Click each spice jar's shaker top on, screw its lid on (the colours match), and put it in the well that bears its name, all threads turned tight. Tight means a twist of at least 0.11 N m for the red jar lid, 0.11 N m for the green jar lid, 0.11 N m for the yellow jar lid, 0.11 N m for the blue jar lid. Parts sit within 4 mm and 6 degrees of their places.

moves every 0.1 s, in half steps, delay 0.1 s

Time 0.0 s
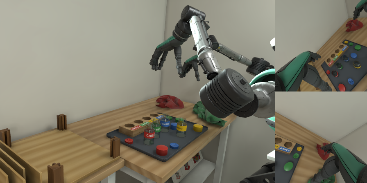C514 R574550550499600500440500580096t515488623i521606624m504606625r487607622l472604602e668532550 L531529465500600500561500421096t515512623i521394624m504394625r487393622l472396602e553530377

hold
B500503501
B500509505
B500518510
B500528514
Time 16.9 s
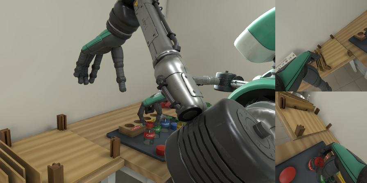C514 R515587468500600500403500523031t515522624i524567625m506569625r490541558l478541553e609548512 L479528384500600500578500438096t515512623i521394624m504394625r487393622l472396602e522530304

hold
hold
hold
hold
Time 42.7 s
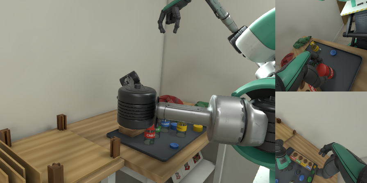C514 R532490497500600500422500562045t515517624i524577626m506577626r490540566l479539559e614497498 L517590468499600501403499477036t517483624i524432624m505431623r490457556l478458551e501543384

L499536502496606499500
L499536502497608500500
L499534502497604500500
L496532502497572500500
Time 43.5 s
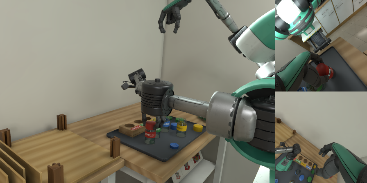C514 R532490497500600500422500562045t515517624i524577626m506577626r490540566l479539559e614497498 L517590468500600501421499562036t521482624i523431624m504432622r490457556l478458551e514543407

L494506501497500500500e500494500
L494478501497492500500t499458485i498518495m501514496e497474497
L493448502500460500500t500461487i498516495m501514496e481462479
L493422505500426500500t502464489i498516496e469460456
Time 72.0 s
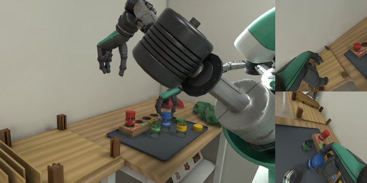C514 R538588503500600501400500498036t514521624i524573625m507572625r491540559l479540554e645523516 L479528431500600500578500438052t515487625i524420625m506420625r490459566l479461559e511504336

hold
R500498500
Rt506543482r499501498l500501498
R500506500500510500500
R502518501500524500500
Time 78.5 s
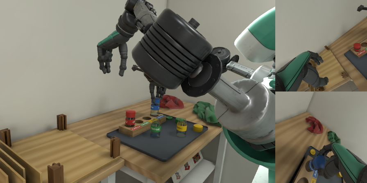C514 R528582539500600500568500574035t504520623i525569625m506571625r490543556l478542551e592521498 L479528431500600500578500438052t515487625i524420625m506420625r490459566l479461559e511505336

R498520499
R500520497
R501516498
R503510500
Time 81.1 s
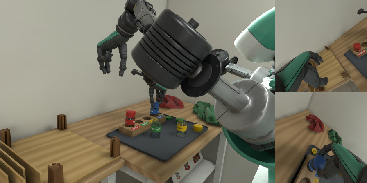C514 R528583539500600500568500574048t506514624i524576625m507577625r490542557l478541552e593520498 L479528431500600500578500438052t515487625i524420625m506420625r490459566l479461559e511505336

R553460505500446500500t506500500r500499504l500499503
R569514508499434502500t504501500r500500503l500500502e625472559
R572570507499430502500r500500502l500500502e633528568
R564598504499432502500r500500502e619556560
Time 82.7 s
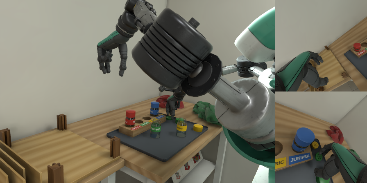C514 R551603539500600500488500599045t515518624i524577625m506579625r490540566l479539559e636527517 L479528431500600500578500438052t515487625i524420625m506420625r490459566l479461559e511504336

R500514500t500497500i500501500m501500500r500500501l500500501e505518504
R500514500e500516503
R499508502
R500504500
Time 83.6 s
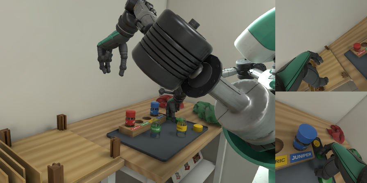C514 R551605539500600501488499599048t515515624i524578625m507578625r490540566l478539560e636530518 L479528431500600500578500438052t515487625i524420625m506420625r490459566l479461559e511505336

R505504475
R504504467
R504504467
R503504471498498499500
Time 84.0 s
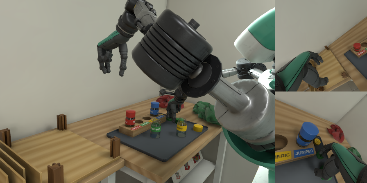C514 R552606533500600501488499599049t515515624i524580625m507578625r490540566l478539560e636530517 L479528431500600500578500438052t515487625i524420625m506420625r490459566l479461559e511505336

R503504477i500498500
R503504484i500497500
R502500491
R501494496
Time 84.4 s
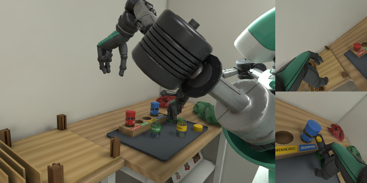C514 R552606530500600501487499599049t515515624i524579625m507578625r490540566l478539560e636530517 L479528431500600500578500438052t515487625i524420625m506420625r490459566l479461559e511505336

R500482500498498499500i500498500
R499470504500496500500i501500500
R496476520500492500500i500501500
R494490539500490500500
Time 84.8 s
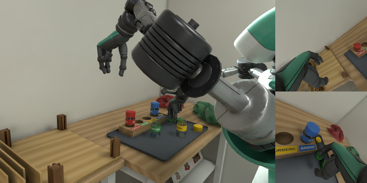C514 R552601531500600500484500599048t515515624i524577625m507578625r490540566l478539560e638529517 L479528431500600500578500438052t515487625i524420625m506420625r490459566l479461559e511505336

R492502540500492500500
R494506529499494502500
R497504513
hold
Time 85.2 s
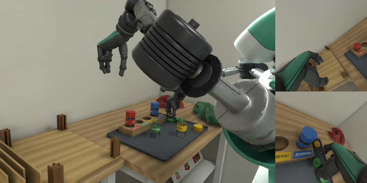C514 R551602538500600500480500598048t515515624i524578625m507578625r490540566l478539560e639530517 L479528431500600500578500438052t515487625i524420625m506420625r490459566l479461559e511505336

hold
R500500500500498500500
hold
hold
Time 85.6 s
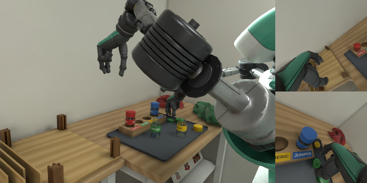C514 R551602538500600500479500598048t515515624i524578625m507578625r490540566l478539560e639530517 L479528431500600500578500438052t515487625i524420625m506420625r490459566l479461559e511505336

hold
R501512496t500502500i500499500m500498500
R501524496t500507500i500496500m499497500r500500499l501500499
R501528496t500502500i500499500m500499500l501500500
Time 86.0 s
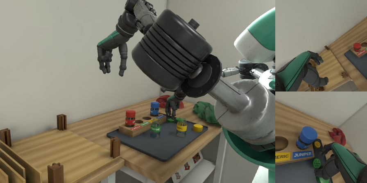C514 R551604537500600500479500598047t515516624i524577625m507577625r490540566l478539560e639531518 L479528431500600500578500438052t515487625i524420625m506420625r490459566l479461559e511505336

R501524498t500508499i500496499m500497499l500500499
R500518500t500498500i500501500m500501500l500500501
R500510500l500500501
hold
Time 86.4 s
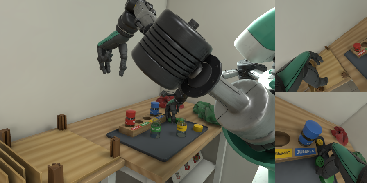C514 R551608537500600500479500598040t515520624i523574625m506576624r490540566l479539560e638532518 L479528431500600500578500438052t515487625i524420625m506420625r490459566l479461559e511505336

Ri500503501
Ri500503501l500500499
Ri501504501
Rt500502500i501499500m500498500
R502506501t500505501i501495500m500493501r500500501
Ri500495500m500491501
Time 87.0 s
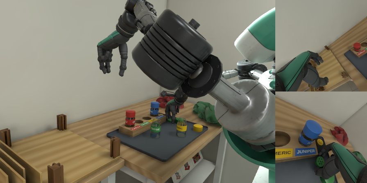C514 R551608537499600500479500598042t515518624i524574625m506576625r490540566l479539559e638532518 L479528431500600500578500438052t515487625i524420625m506420625r490459566l479461559e511505336

Rt500504500i500495500m500495500
Rt500506500i500496500m500496500
Rt500503500i500499500m500498500
Rt501507499i500498499m500496499r500500498l500500499
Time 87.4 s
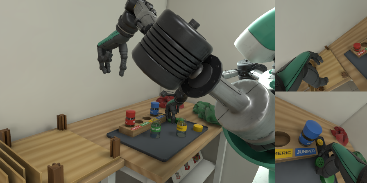C514 R551608537500600500479500598033t515520625i524568625m506569626r490540566l479539559e638532518 L479528431500600500578500438052t515487625i524420625m506420625r490459566l479461559e511505336

Rt501508498i499498499r500500497l501500497
R502506501t501509498i499497499m500495498
R502500501m500495499r500500497l501501497
R503490500t500508499r500500497
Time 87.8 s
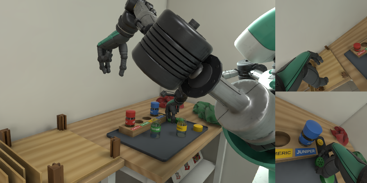C514 R551608537500600500479500598031t515522624i523567625m506569625r490540563l479540556e638532518 L479528431500600500578500438052t515487625i524420625m506420625r490459566l479461559e511505336

R500468497500496500500
R496446492500490500500i500498500r500500497l500500498e515480497
R486426473501480498500e511472496
R475418448501470498500e508468494
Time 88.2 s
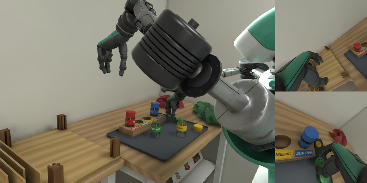C514 R550598535500600500471500596031t515522624i523567625m506569626r491540560l479540554e640528517 L479527431500600500578500438052t515487625i524420625m506420625r490459566l479461559e511504336

R465428427500466500500r499501499l500501499e495468493
R456446412500466500500
R451462405500466500500
R449472401500466500500t499507499r500502499
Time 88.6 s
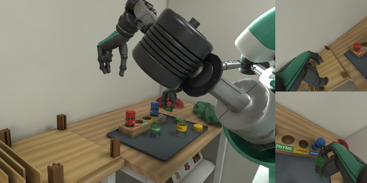C514 R540585517500600501448499585031t515522624i523567625m506569626r490541559l478541553e636522516 L479528431500600500578500438052t515487625i524420625m506420625r490459566l479461559e511504336

R450482397498466499500
R452490398497468500500e448480488
R454496405499470502500
R459498417500472500500
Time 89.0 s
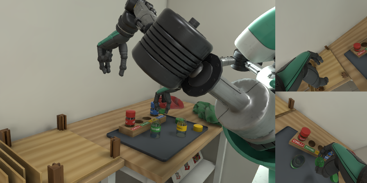C514 R530582495500600500429500570031t515522625i523567625m506569626r490542558l479541553e625518513 L479528431500600500578500438052t515487625i524420625m506420625r490459566l479461559e511504336

R468500438500480500500
R479502459499488502500
R489500478499494502500
hold
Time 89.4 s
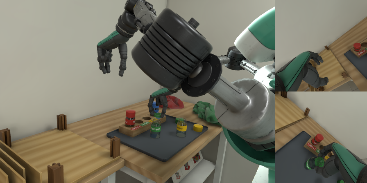C514 R525583485500600500422500562031t515522625i523567625m506569626r490542558l479541553e618518511 L479528431500600500578500438052t515487625i524420625m506420625r490459566l479461559e511504336

hold
R500500503500498500500
hold
hold
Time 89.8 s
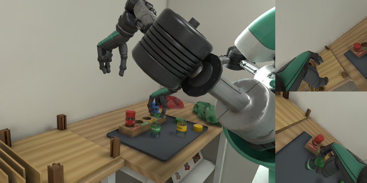C514 R525583485500600500421500561031t515522625i523567625m506569626r490542558l479541553e618518511 L479528431500600500578500438052t515487625i524420625m506420625r490459566l479461559e511504336

hold
R497506500
R493514499
R496516499
R498514499
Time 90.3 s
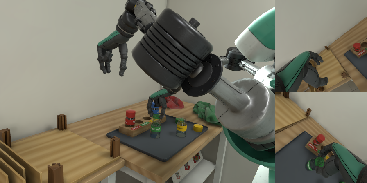C514 R524585485500600501421500561031t515522625i523567625m506569626r490542558l479541553e617519511 L479528431500600500578500438052t515487625i524420625m506420625r490459566l479461559e511504336

R501512498
R500512500
hold
R500502500
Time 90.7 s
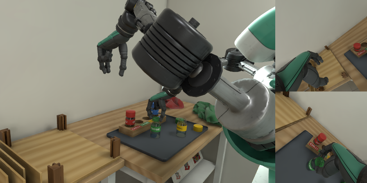C514 R524587485500600500421500561031t515522625i523567625m506569626r490542558l479541553e616520511 L479528431500600500578500438052t515487625i524420625m506420625r490459566l479461559e511504336

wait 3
Rt501505499m500496499
R500500500500502500500t500502500i500499500m500499500
Rt500499500i500501500m500501500
R501498498t500499500i500502500
R501484498500498500500t500498500i500503500m500502500
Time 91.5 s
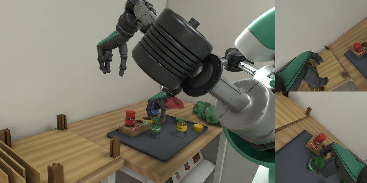C514 R524587485500600500421500562033t515520625i524567625m506570626r490542558l479541553e616520511 L479528431500600500578500438052t515487625i524420625m506420625r490459566l479461559e511504336

R499470502t500498500i500503500m500503500
R490472510t500495500i500507500m500507500r500500501l500500501
R480482517t500497500r500500502l500498503
R475496524i500505500
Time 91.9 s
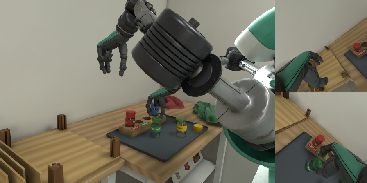C514 R522582487500600500421500561044t514516625i524574625m506576626r490542559l478540554e616518511 L479528431500600500578500438052t515487625i524420625m506420625r490459566l479461559e511504336

R477506522m500501499r500498504l501499503
R486514514r500498504l501499503
R496518505r500499504l500500502e496502499
R500518500l500500502
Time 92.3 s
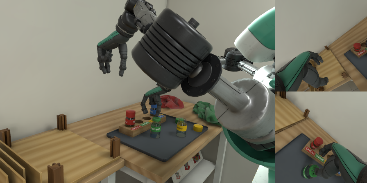C514 R518584490500600500421500561046t514516625i524576625m506577625r490540563l479539557e615520511 L479528431500600500578500438052t515487625i524420625m506420625r490459566l479461559e511505336

R501522498t501501500r500500502
R502530501r500500502l500500501
R502534501t502501500
R502536501
